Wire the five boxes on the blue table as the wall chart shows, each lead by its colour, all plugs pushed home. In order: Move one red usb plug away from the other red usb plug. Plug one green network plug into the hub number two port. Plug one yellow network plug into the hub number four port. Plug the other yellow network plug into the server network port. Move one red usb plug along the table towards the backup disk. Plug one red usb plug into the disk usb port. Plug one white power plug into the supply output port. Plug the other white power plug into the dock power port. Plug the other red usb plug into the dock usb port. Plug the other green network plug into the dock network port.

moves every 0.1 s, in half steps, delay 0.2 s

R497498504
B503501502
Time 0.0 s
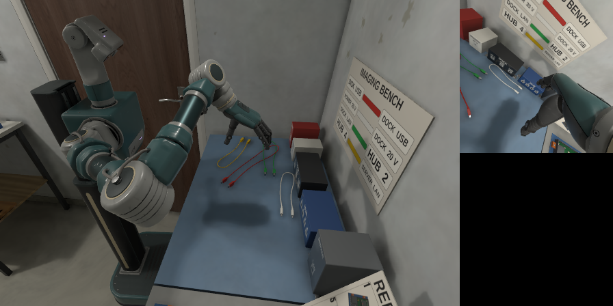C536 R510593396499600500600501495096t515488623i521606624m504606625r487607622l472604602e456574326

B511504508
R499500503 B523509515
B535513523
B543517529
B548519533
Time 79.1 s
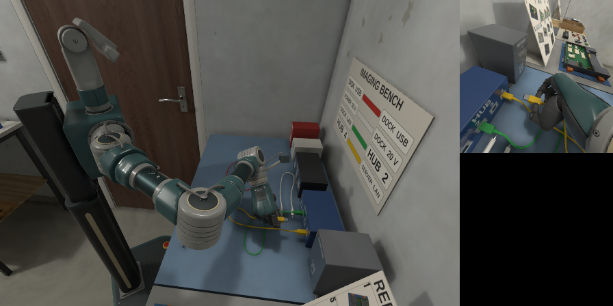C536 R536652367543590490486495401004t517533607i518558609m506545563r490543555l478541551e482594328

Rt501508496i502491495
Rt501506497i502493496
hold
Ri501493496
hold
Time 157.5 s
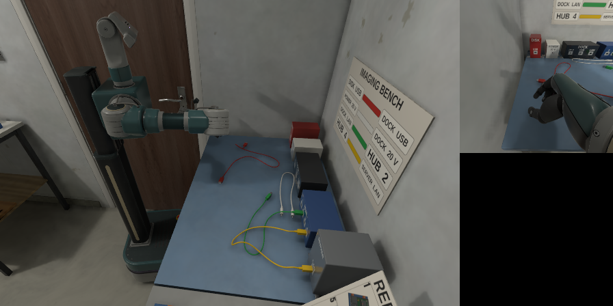C536 R483655518534579551591487460011t515528624i515565626m507543574r490540567l479539559e484597438

Rt500494501i499508501
Rt500481502i499520502
Rt501472501i499529500
Rt501470499i500528498
Ri501521496
Rt500486497
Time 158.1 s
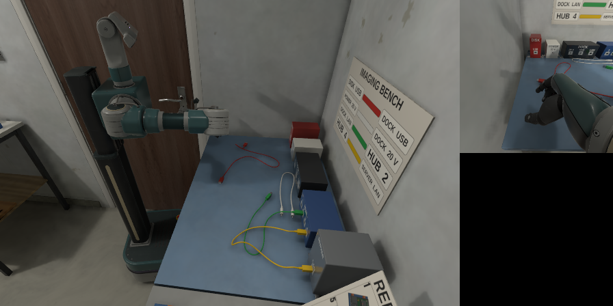C536 R483656518534579551591487460045t515506626i514590627m507543574r490540567l479539559e484597438

hold
hold
hold
R502496499506502503500t500505501i500494501
R508492498515504507500t500511501i500489501
R517488493528508514500t500513501i500489500
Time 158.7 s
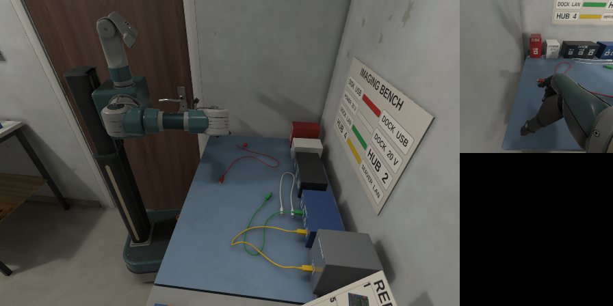C536 R483656518534579551591487460070t515488623i515603625m507543574r490540567l479539559e484597438

R522486490539512522500t500511499
R523486488547514527500t500510493i500493490
R523488488548516529500t500512485i501489483
R522492490547518531500t500511484i501490484
R519492494545518532500t500510489i501491491
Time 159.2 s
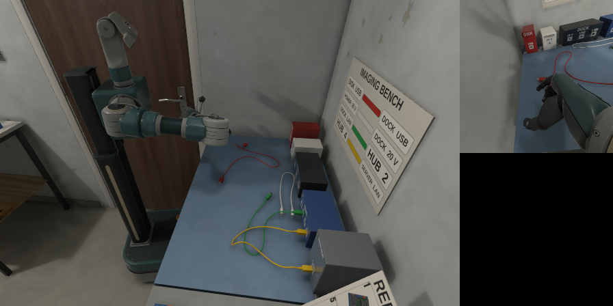C536 R487652517528568568587511453046t516505623i515587624m507543574r490540567l479539559e484601424

R519494494543518533500t500507496i499499500
R519494494542520534500t500503499i500499499r500500499l500500499
R519496492541520537500t501502499i501497499l501500500
R517498493539520538500t501503499i501498498
R518500495538522541500i501495499l500500501
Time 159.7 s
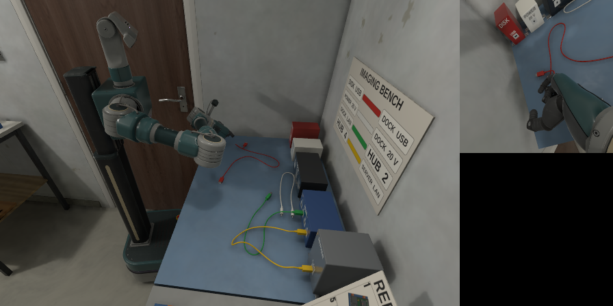C536 R493650515525546586570553452026t516519607i516576609m507543574r490540566l478539559e479609408

R516498496536522542500t500503500i500497500e480522468
R514498497535522543500t500499500i500498500l500500499e482518471
R516500496532522542500i500499500l501500500e484514475
R516502496528522544500t500499500
R516500496528522546500t500503499i500497499m500500499r500500499l500500499
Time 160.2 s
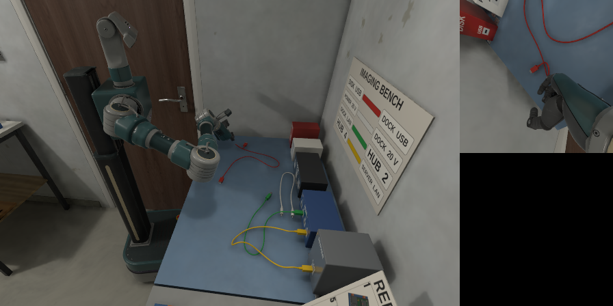C536 R498649514529526592536586464020t517522607i517571607m507543574r490540566l479539560e474616399

R514500497526522547500t500501500i500499500m499500500r500500501l499500500
R514500497524522548500t500503499i500497499r500500499l500500499
R515500499521522548500t500500501i500501501m500500501r500500501l500500501
R515500499520522549500
R515500499518522549500
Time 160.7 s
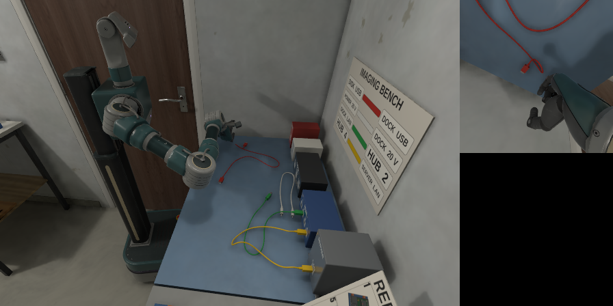C536 R503649512539518590493598483018t517523606i517569607m506543574r490540566l478539559e471620395

R514500497516522550500i500501500
R514500497513522552500
R517500498511522553500
R520500498509522554500t500500499
R520502498508520553500
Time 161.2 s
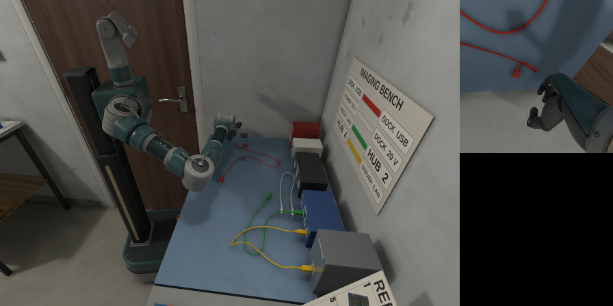C536 R507649511547525585450586503019t517523607i517570608m506543574r490540566l478539560e470622396

R517504498506520553500
R519506497503520555500
R519508497500520555500
R520508498498518556500
R518514499496516555500
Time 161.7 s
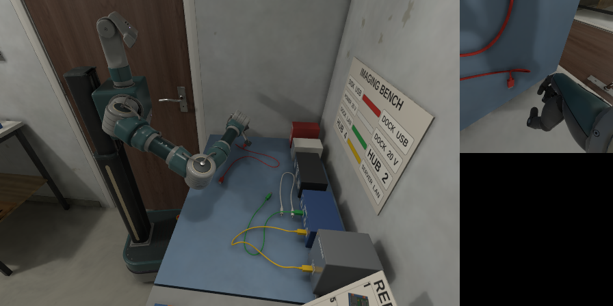C536 R512651510547543578418553520019t517523606i517570608m506543574r490540566l478539560e471624400

R518520499496516555500
R516528500494516551500
R512532500493514545500
R505528502495508528500
R501520502
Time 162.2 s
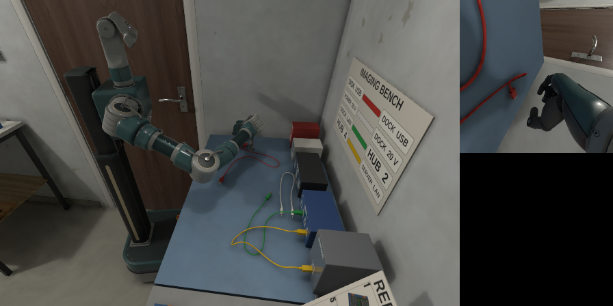C536 R517656509532564570406511533019t517523606i517570608m506543574r490540566l478539560e474625408

R498510501
hold
R496500502
hold
hold
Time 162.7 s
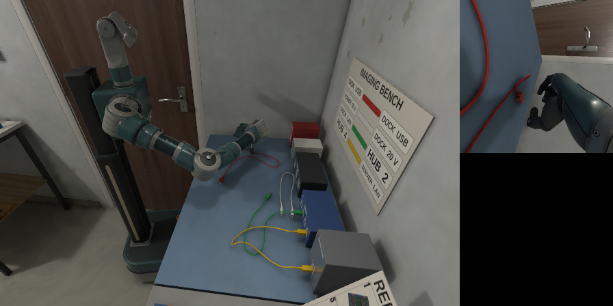C536 R517661509526569567407500536019t517523606i517570608m506543574r490540566l478539560e474626411

R497506499
R497514499
R496530500
R495540503500502500500
R496542505
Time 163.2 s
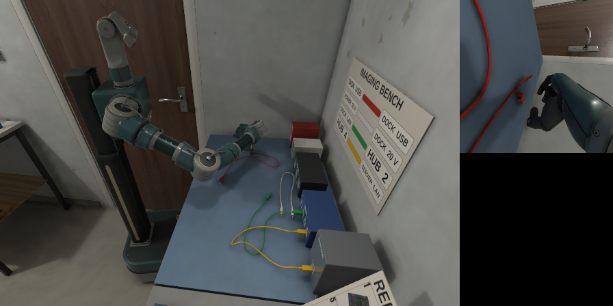C536 R517662508526569567407500536019t517523606i517570608m506543574r490540566l478539560e474627411

R497536504
R500522504
R499512503
hold
hold
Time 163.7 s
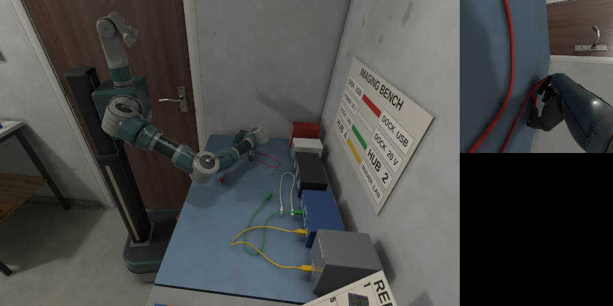C536 R517671509526569567407500537019t517523606i517570608m506543574r490540566l478539560e472630413

R498504501t500502500i500497500
Rt501504500i501495500
hold
R498504501498500501500t501504500i501495500
Ri500495500
hold
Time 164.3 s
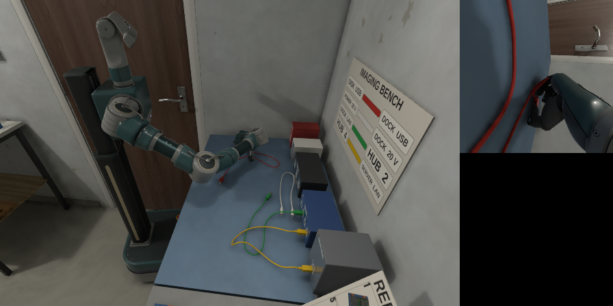C536 R517671509526569567407500536014t517526606i517567607m506543574r490540566l478539560e472631413

Rt500502501i500496501
Rt500503501i500496501
Ri501495500
Rt501503500i501495500
Rt501504500i501495500
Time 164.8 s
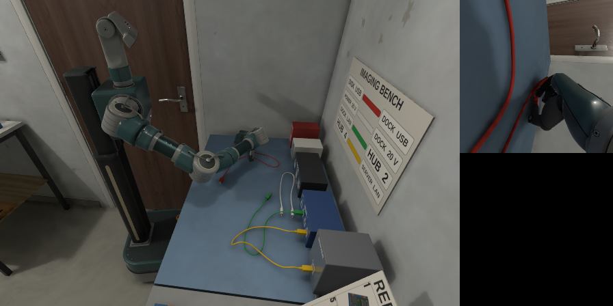C536 R517671509526570567407499536008t517530606i518563608m506543574r490540566l478539560e473630413

Rt501502498i500497498m500500499r500500499l500500499
Rt501506496i501493496m500500497r500500497l501500497
R500504500t502510494i502490494
R498498501t501509496m500500497r500500497l501501497
R498490501t501510496i502489495m500500497r500500497l501501497
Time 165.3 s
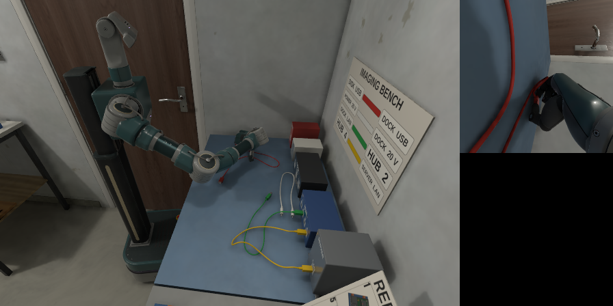C536 R517671509526570567407499536005t517532606i518561607m507543573r490540565l479539559e473630413

R498480501m500500497r500500497
R498470501t500506497i501492496m500500497r500500497l500500498
R498466501t500504498i501495497m500500497r500500497l500500498
R496470502m500500497l500500498
Rm500500497r500501498l500501498
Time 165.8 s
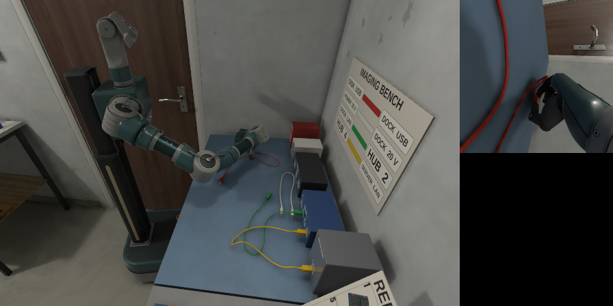C536 R517668509526570567407500537005t518532606i518560608m507543568r490540560l479540554e473629412

Rm500500497
hold
Rt500503498m500501498r499501499l500501499
R498496501
R498484501t500504498i501494497m500501499
